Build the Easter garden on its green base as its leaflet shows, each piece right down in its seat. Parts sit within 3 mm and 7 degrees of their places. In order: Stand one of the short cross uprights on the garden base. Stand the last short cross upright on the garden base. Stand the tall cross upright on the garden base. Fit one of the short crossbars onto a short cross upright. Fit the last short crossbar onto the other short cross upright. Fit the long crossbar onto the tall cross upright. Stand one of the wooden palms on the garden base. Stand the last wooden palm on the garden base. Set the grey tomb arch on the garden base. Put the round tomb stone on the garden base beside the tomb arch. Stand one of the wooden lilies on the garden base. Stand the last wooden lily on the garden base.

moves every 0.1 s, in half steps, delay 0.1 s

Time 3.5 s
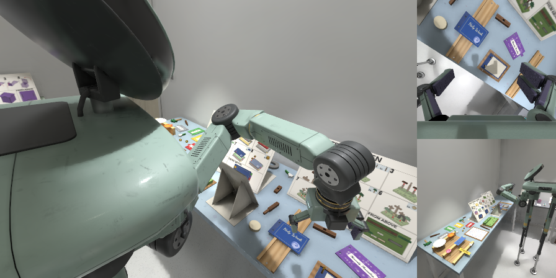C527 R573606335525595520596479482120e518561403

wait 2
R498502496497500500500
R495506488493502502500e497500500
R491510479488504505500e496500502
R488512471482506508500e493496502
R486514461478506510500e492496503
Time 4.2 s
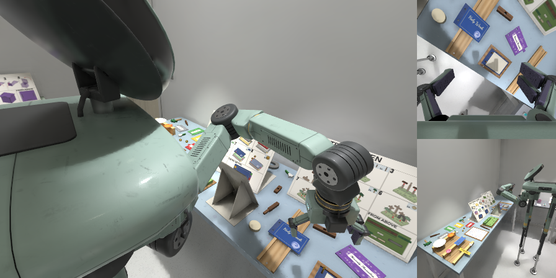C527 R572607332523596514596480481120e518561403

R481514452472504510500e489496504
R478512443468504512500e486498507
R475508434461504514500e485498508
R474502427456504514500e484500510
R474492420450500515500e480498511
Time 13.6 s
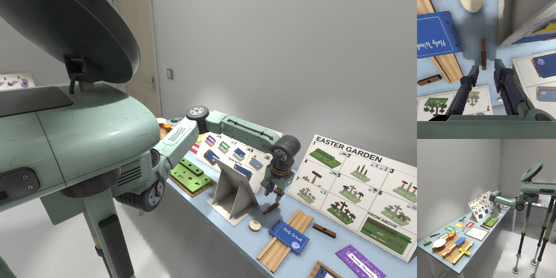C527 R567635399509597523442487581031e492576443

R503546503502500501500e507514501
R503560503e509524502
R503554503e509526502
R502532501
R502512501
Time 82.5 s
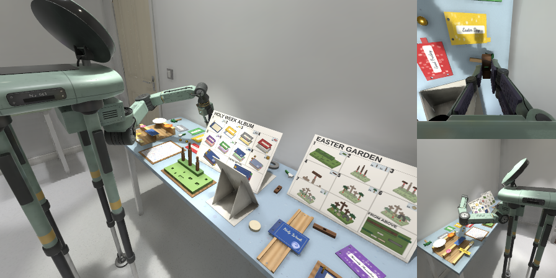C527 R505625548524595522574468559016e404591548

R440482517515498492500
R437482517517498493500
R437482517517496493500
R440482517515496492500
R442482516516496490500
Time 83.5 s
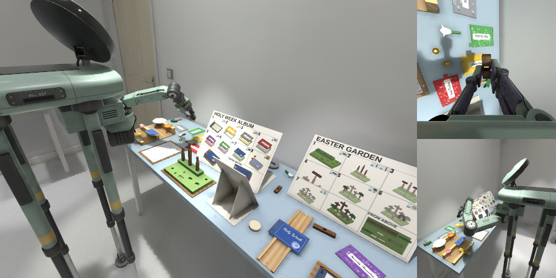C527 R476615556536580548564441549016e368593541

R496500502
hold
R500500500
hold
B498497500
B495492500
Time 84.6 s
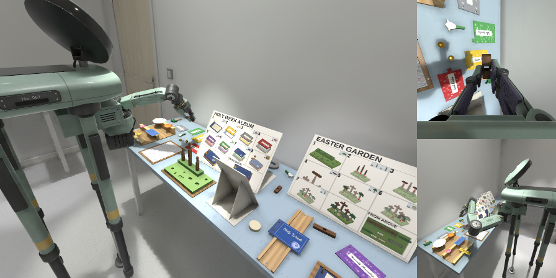C527 R476615547536579550563440549016e369593531

B476461500
B474458500
B474457500
B473456499
B473455499
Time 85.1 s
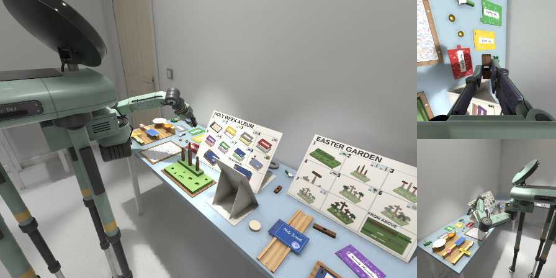C527 R480615524536579550563440549016e373593508

B474457500
B476460500
B477463500
B479466500
B481470500
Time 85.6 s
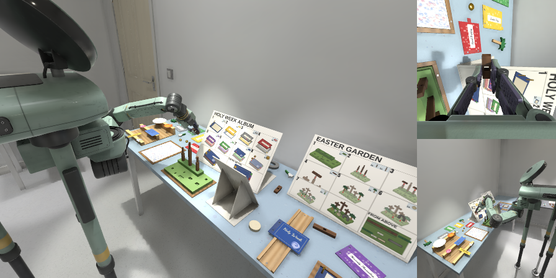C527 R485615499536579550563440549016e378593483

B485476500
B488481500
B492487500
B496493500
hold
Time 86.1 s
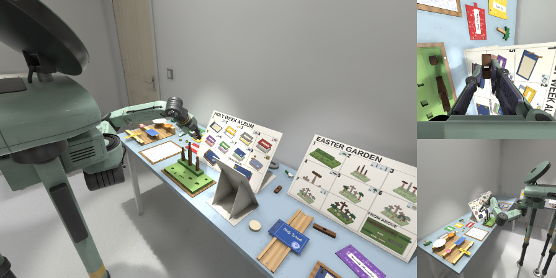C527 R488615485536579550563440549016e381593469

hold
hold
hold
hold
hold
R496500499496500502500
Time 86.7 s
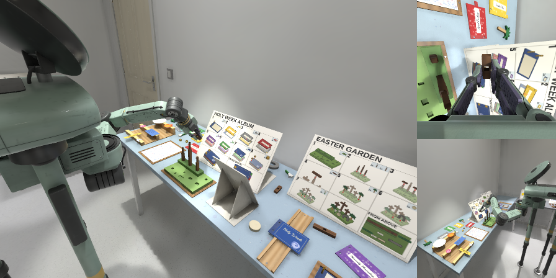C527 R488615485536579550563440549016e381593469

R490498496490500505500
R481498494481500510500
R474498491473502513500
R469496489468502515500
R465496488466502515500
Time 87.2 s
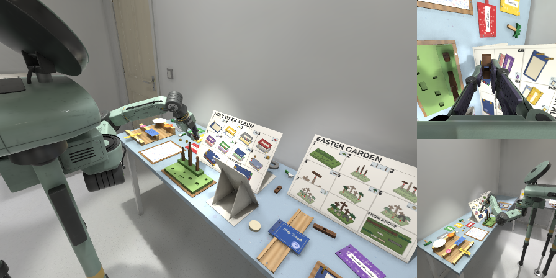C527 R484615483531588537567452556016e380592469

R465494488464502517500e503486500
R465496488466502518500e503470497
R466494487466502518500e497452492
R465496485464500517500e494452489
R468500488468500515500e494458489
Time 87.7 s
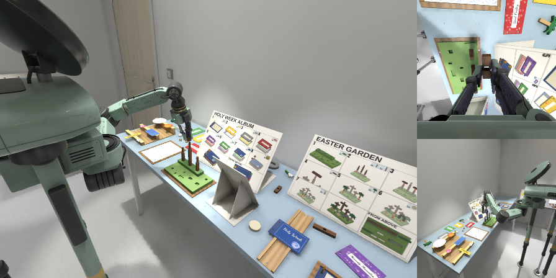C527 R475613480517598508573482565016e380587468

R474508491473502513500e495464490
R484524491481502510500e492472491
R492538493490500505500e494492495
R498538496
R500526497
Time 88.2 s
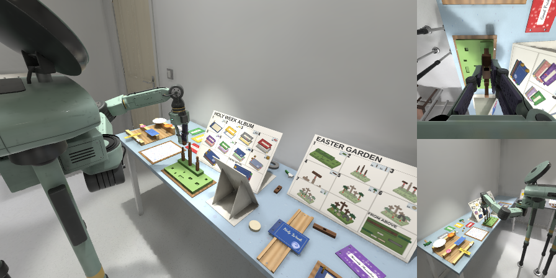C527 R470619478509599490574500567016e379579466

R501512498500500500500
hold
hold
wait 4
R500506500498500499500
R500512500
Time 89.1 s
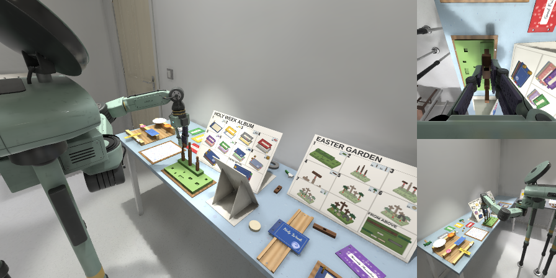C527 R470621477509599490575500567016e378581466

R500512500
R500508500
R500506500
R499506502
R499506502
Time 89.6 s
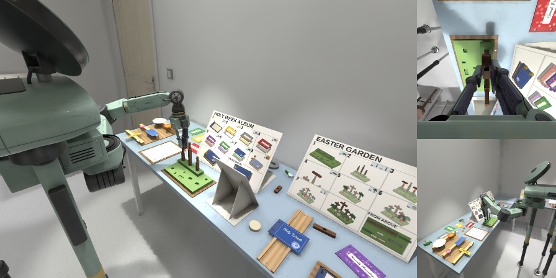C527 R470623477509599489575500567016e378583466

R500506500
hold
hold
hold
R500508500
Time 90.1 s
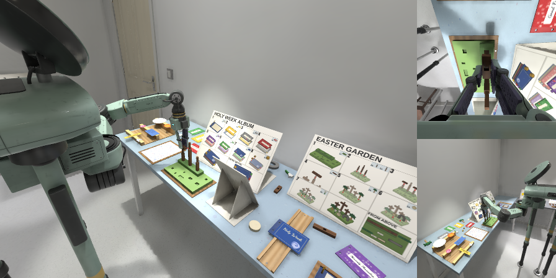C527 R470625478509599489575500567016e378584466

R500518500
R500522500e497506500
R500522500e496504499
R500520500
R500522500
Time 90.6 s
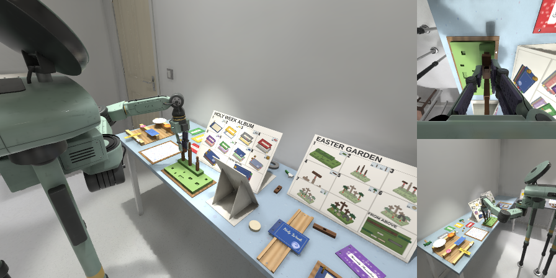C527 R470629477509599489575500567016e377585467

R500516500
hold
R500502500
hold
hold
R500502500500500500511
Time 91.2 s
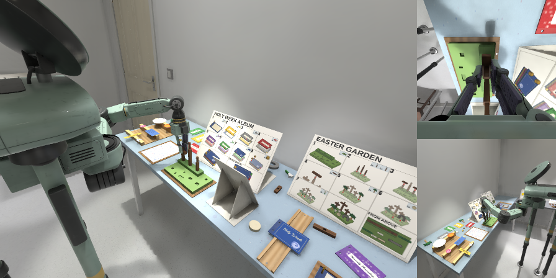C527 R470632478509599490574500567016e377587467

hold
hold
hold
hold
hold
R500496500
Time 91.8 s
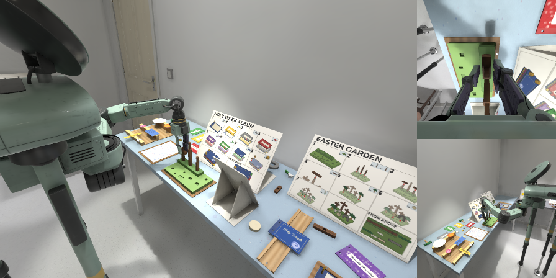C527 R470632478509599490574500567027e377587467

R499490502
R496478505
R493466505
R492452509e501474496
R492440512e502466494
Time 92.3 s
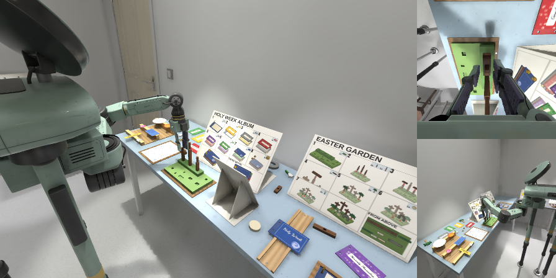C527 R469627478509599490575500567027e377585466

R502438513500504497500e510470498
R521442513504510493500e519478503
R550452509508516488500
R577464503510524485500
R596476496514528481500
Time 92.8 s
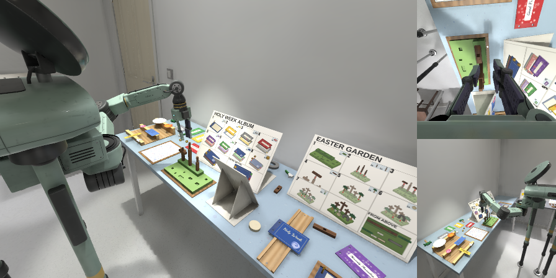C527 R478611481516598492581491558027e384579468

R601486487517528480500e555500519
R599496475520526480504e548500515
R598506460524526478500e542504513
R594514449525524480507e541508511
R592518442527524481500e542504510
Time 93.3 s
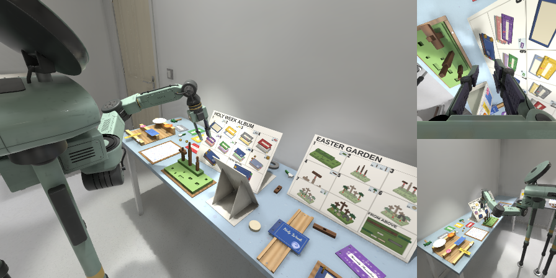C527 R503611474532595504589469534034e397580472

R588518436528522480500e546500508
R580520432530520481500e543494505
R577520426530520481500e550492504
R577520424531518482500e560488501
R578518422532518485500e572482499
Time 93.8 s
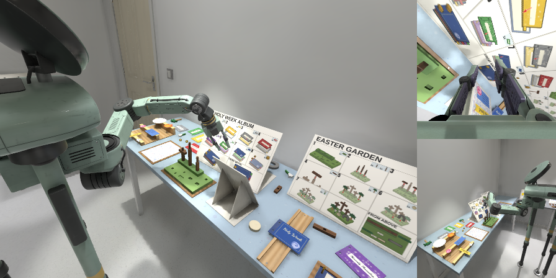C527 R522615459547586519587451509034e407578473

R577516424529520491500e585478494
R580512423527524497500e600474486
R583510426524526505500e609472478
R583506432522528511500e611474469
R586504432521530516500e615482462
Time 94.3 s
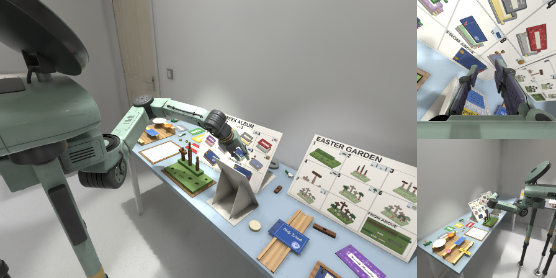C527 R543618440554579529584450480034e431572471

R586506432520530517500e618512462
R585508436521528516500e615518456
R587516443522526517500e608508446
R586522453527524515500e599500438
R582528463527524515500e589504437
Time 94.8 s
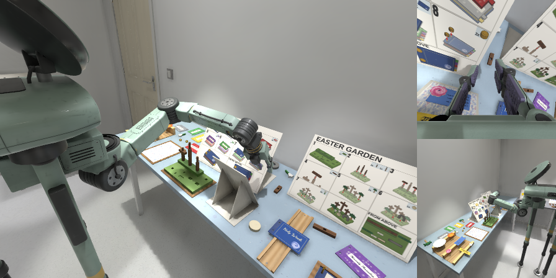C527 R565621424548582532582470451034e460572459

R573532476525522514500e574506442
R559532496521518513500e552506455
R539532516516516512500e529510475
R523532531514514512500e516516490
R513534537512512510500e507518501
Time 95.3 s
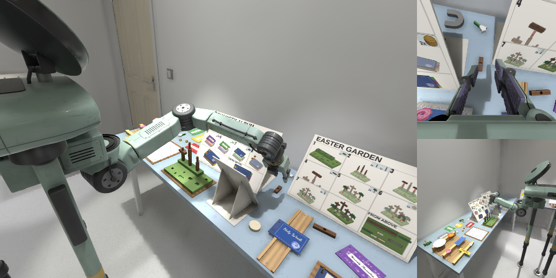C527 R581629421544581539575491434034e478574446

R510538535509508508500e503516503
R508544528506506505500
R507542517
R503534508
R503520503500500500500
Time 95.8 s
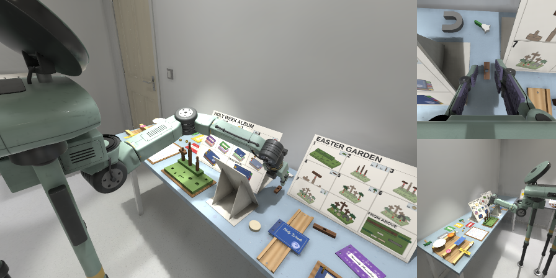C527 R583639428542581542571500430034e479579446

R502508501
hold
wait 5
R503516503500500500493
R506530505
R508540507
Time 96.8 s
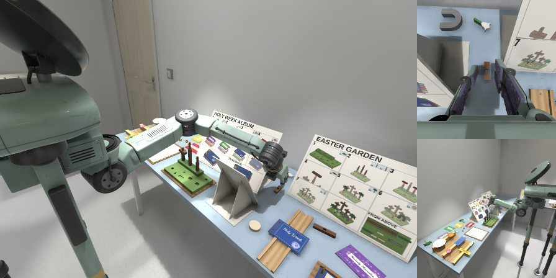C527 R584642429542581542571500430031e480582447

R506538505
R503534503
R502528501e504508498
R500520500
R500512500
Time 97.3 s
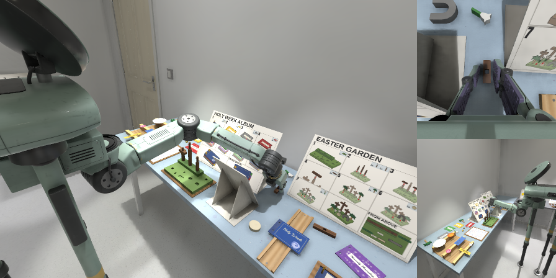C527 R585650430541581542571500430027e481586447

hold
hold
R500500500500500500472
hold
hold
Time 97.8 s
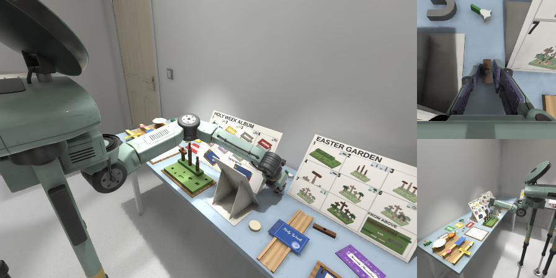C527 R585652430542581542571500430026e481586447

hold
hold
hold
hold
hold
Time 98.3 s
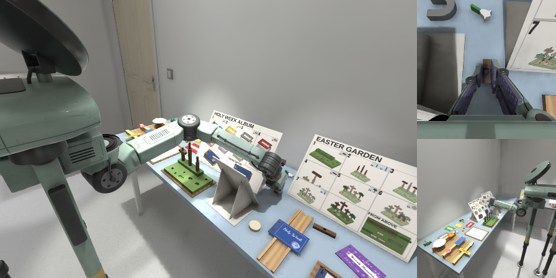C527 R585652430542581542571500430016e481586447

R498490499
R498476496
R495452493
R491434492
R491422492e490454496
